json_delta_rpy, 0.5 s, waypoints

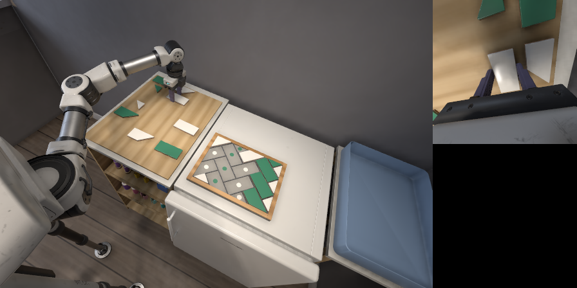R 811 200 877, 0 0 -100, 97 25 0, 49. Base. Camera 302 -382 1537, 52 31 -80, 65 -75 13

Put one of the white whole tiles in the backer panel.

{"arm": {"position": {"x": 0.3, "y": -1.4, "z": 15.0}, "grip": 0.34}}
